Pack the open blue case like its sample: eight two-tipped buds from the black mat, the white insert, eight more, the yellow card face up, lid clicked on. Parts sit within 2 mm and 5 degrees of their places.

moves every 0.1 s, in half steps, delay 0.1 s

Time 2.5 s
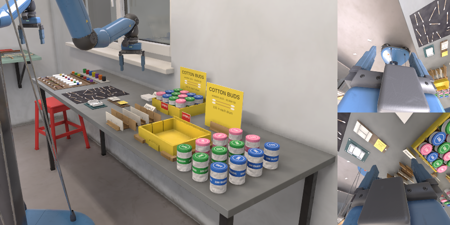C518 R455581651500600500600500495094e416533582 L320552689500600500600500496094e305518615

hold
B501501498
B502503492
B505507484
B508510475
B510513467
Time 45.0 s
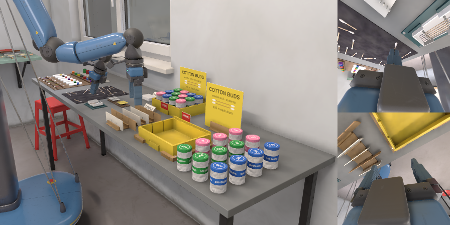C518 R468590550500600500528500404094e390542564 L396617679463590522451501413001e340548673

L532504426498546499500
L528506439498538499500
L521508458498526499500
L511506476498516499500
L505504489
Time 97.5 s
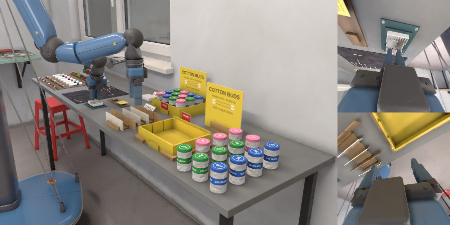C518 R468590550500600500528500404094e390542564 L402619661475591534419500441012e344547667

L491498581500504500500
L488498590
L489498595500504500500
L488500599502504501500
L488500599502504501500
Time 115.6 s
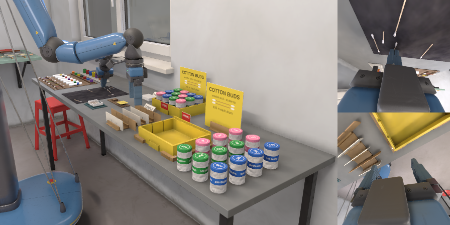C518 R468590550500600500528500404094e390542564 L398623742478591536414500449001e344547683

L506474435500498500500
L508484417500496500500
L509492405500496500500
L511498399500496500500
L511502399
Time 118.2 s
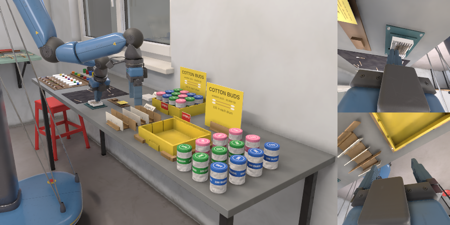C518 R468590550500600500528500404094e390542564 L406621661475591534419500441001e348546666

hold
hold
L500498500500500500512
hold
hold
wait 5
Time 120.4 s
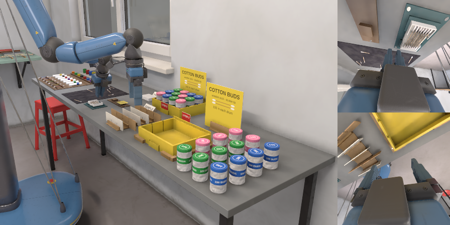C518 R468590550500600500528500404094e390542564 L406618675475591534420500440012e345547670

L502500609502498501500
L503500609502498501500
L504498607
L503498609502498501500
L503500609
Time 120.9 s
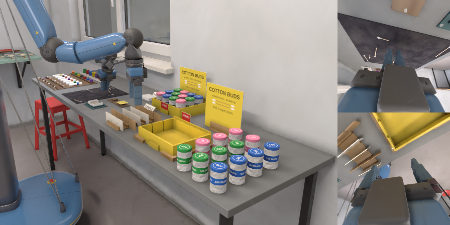C518 R468590550500600500528500404094e390542564 L407618705474591533421499438012e345547676

L503500609502498499500
L503500609
L505500606500498500500
L504508595500498500500
L502514580
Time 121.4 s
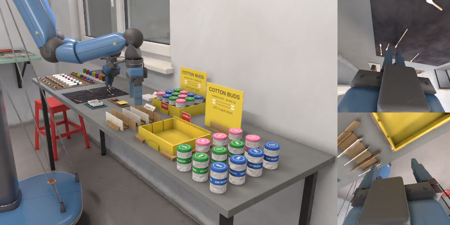C518 R468590550500600500528500404094e390542564 L408619735473591532423499437012e353544685

L503518555
L503518532
L500510513
L499502502
hold
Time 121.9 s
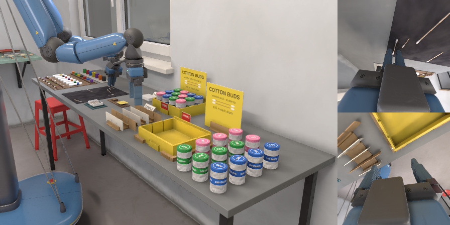C518 R468590550500600500528500404094e390542564 L409623748473591532423500436012e360541692

L501500498500498500500
hold
L500500500
hold
L501500502
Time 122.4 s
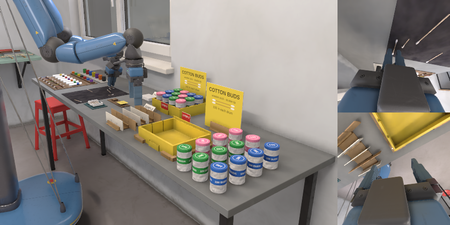C518 R468590550500600500528500404094e390542564 L409623748473591532423500436012e360541692

L503504503
L504508501
L502510501
L500506500501502498500
L498504499
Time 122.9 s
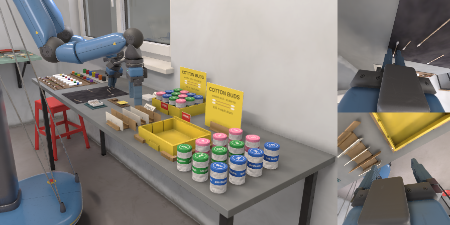C518 R468590550500600500528500404094e390542564 L409625748473591532424500436012e362540693

L498502499500500500500
hold
hold
hold
L500500500500500500487
hold
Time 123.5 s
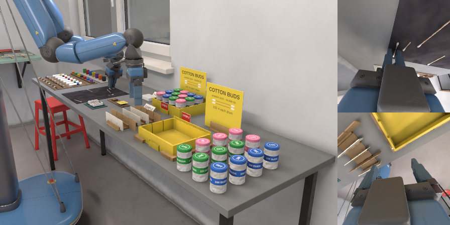C518 R468590550500600500528500404094e390542564 L409625748473591533423500436012e361540693

L500500500
hold
hold
hold
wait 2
L498492499
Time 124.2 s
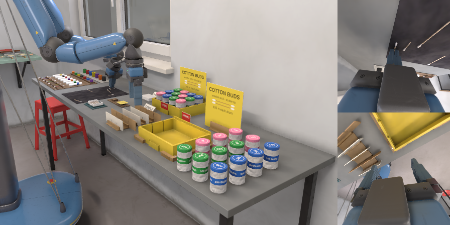C518 R468590550500600500528500404094e390542564 L409625748473591533423500436001e361540693

L499484496
L499472481
L499464460
L497472432500502500500
L497484410
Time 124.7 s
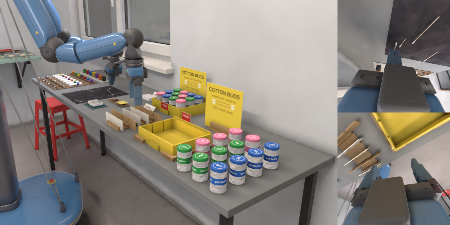C518 R468590550500600500528500404094e390542564 L409620744473591532423500436001e357542689

L498494399
L497498395499502502500
L496500393499504502500
L498502391
L498502391
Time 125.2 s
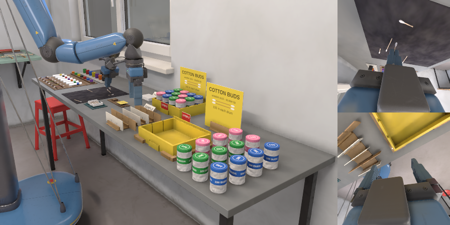C518 R468590550500600500528500404094e390542564 L408617716474590534421500438001e348546679

L497502391500502500500
L498500391
L498502393498502499500
L498502393
L498502393498502501500
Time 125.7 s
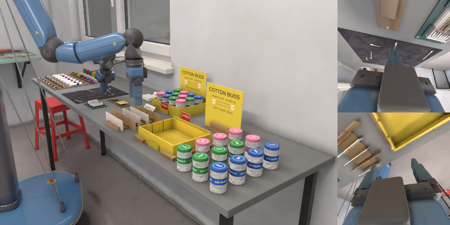C518 R468590550500600500528500404094e390542564 L408618687475590535420501440001e345547672

L499504404
L498508420
L499508446498502499500
L501506469
L500504485
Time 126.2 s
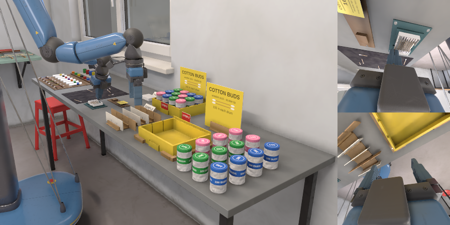C518 R468590550500600500528500404094e390542564 L407619663475590535419500441001e348546667

hold
hold
L502504501
L502508501
L500508500
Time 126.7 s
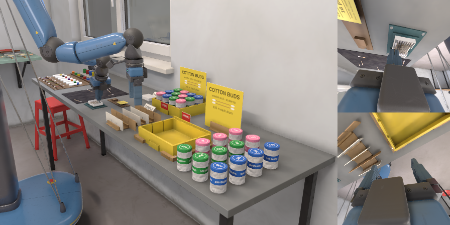C518 R468590550500600500528500404094e390542564 L407620662475591534419500441001e348546667

L498506499
hold
L500500500
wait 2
L500500500500498500512
hold
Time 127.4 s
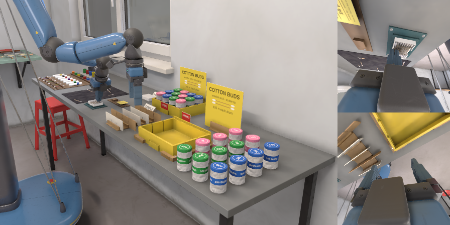C518 R468590550500600500528500404094e390542564 L407621661475591534419500441001e349546666

hold
hold
hold
hold
hold
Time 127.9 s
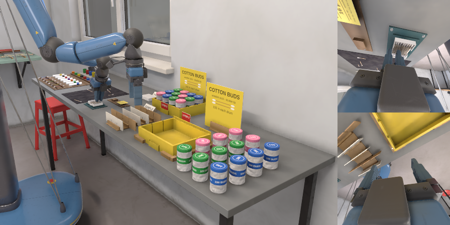C518 R468590550500600500528500404094e390542564 L407621661475591534420500441012e349546666

hold
L500490500500500500540
L504482501500500500540
L521482500499500498540
L546484499495500496540
L578490498490500493540
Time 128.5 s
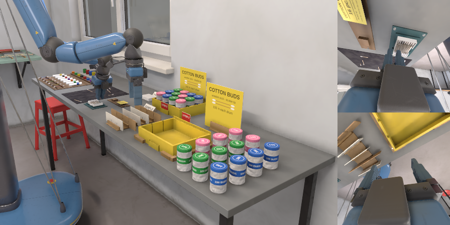C518 R468590550500600500528500404094e390542564 L410618661476591533419500441019e350546666

L601498498486500490527
L601506498486500490500
L587510496488500490500
L561514499492500493500
L535516500
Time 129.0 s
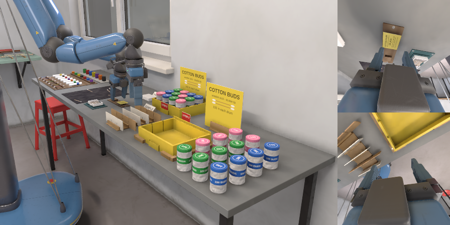C518 R468590550500600500528500404094e390542564 L435619661483596522420500441053e369538664

L515510498499500498500
hold
hold
hold
hold
L498502499
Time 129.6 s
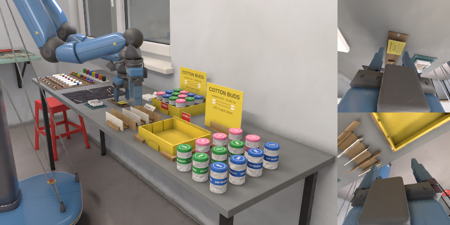C518 R468590550500600500528500404094e390542564 L438621660484596521420500440053e374535664

L496504499501502498500
L496508499
L496510499
L498508499
L500504500
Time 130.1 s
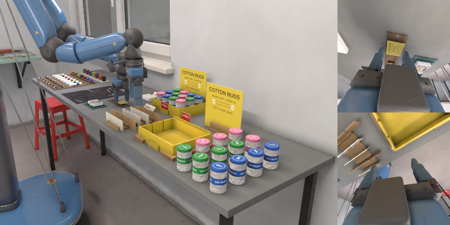C518 R468590550500600500528500404094e390542564 L437623660485597521419501441053e374536664

hold
hold
hold
L500500500500500500487
hold
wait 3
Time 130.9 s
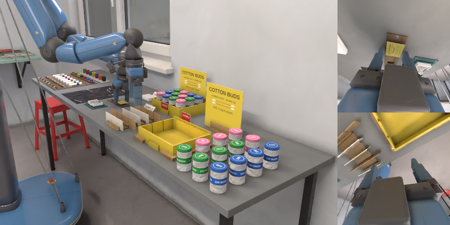C518 R468590550500600500528500404094e390542564 L437624660485597521419501441053e374535663

hold
hold
hold
L500494500
L496488499
L482484499
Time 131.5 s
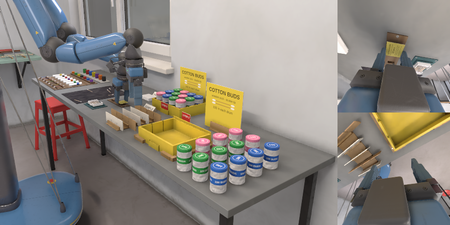C518 R468590550500600500528500404094e390542564 L437623660485597521419501441043e374535663

L463482500
L438486499
L419492499
L409498498
L407502498499500502500
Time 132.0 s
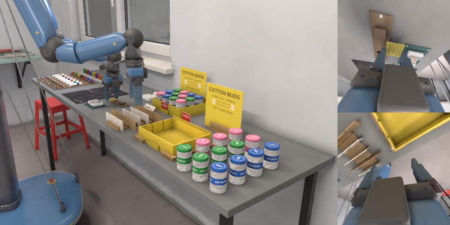C518 R468590550500600500528500404094e390542564 L422619660486597521419501441043e358543666

L415504498
L430506498
L451506498
L471504500
L487502500
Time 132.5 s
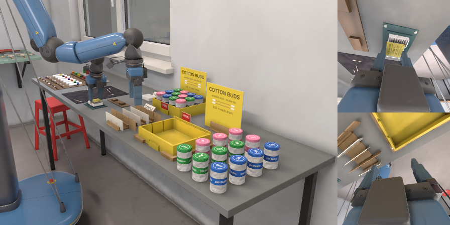C518 R468590550500600500528500404094e390542564 L403620660485597521419500441043e338548670

hold
hold
L500504500
L498506499
L498508499
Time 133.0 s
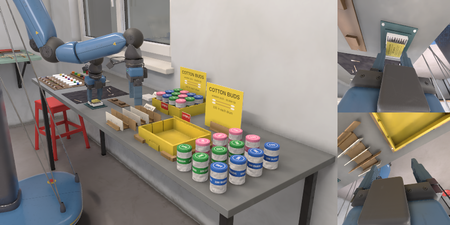C518 R468590550500600500528500404094e390542564 L402621660485597521419500441043e337548671

L500508500
hold
L500502500
hold
hold
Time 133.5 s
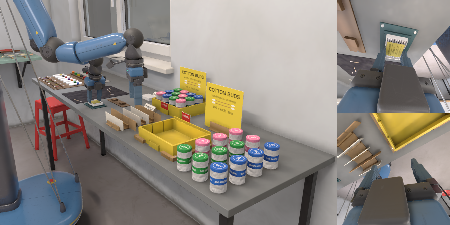C518 R468590550500600500528500404094e390542564 L402623660485597521419500441043e337548671

hold
L500500500500500500520
hold
hold
hold
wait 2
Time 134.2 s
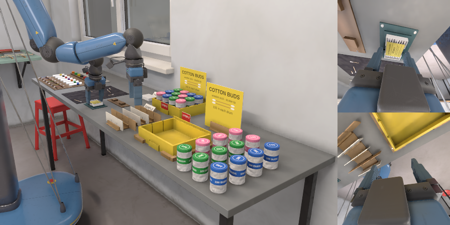C518 R468590550500600500528500404094e390542564 L402623660485597521419500441063e337548671

hold
hold
L500490500500500500526
L500478500
L499468502495500496500
L501456502490500493500
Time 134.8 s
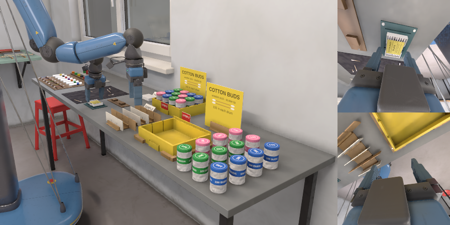C518 R468590550500600500528500404094e390542564 L403619659485597521419500441067e337548671

L503434505484500489500
L505416506481500486500
L505416506481500486500
L503426505483500487500
L503448505488500490500
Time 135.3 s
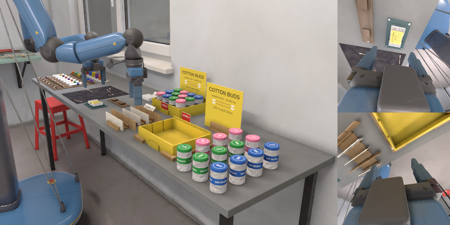C518 R468590550500600500528500404094e390542564 L403600661497600505419500441089e328549674

L501470502493500496500
L502486501
hold
L500500500
hold
hold
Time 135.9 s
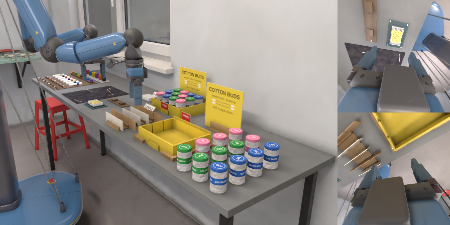C518 R468590550500600500528500404094e390542564 L404594661500600500419500441089e326549674

B501497500
B504491499
B508485498
B511480497
B514474496
B517468495
